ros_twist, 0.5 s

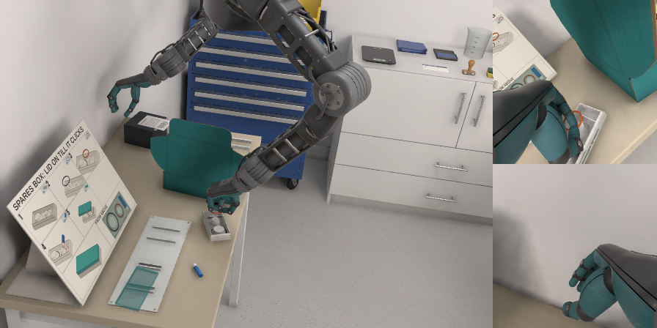R 315 -143 189, 30 23 -93, 91 -37 21, 26, tips 15 27 125, 21 67 125, 4 67 125, -13 68 121. L 49 227 42, 0 0 -100, -86 51 1, 0, tips 17 -38 106, 19 -52 108, 7 -44 67, -10 -41 59. Base. Camera 333 1516 1017, -22 -83 -52, -97 21 9

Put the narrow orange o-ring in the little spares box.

right_twist: {linear: {x: 0.000, y: 0.000, z: 0.000}, angular: {x: 0.00, y: 0.00, z: 0.00}}
right_gripper: {position: 0.026}
right_thumb: {thumb_x: 0.000, thumb_y: 0.000, thumb_z: 0.000}
right_index: {index_x: 0.000, index_y: 0.000, index_z: 0.000}
right_middle: {middle_x: 0.000, middle_y: 0.000, middle_z: 0.000}
right_ring: {ring_x: 0.000, ring_y: 0.000, ring_z: 0.000}
left_twist: {linear: {x: 0.001, y: 0.004, z: -0.046}, angular: {x: 0.00, y: 0.00, z: 0.00}}
left_gripper: {position: 0.000}
left_thumb: {thumb_x: 0.000, thumb_y: 0.000, thumb_z: 0.000}
left_index: {index_x: 0.000, index_y: 0.000, index_z: 0.000}
left_middle: {middle_x: 0.000, middle_y: 0.000, middle_z: 0.000}
left_ring: {ring_x: 0.000, ring_y: 0.000, ring_z: 0.000}
cmd_vel: {linear: {x: 0.000, y: 0.000}, angular: {z: 0.000}}
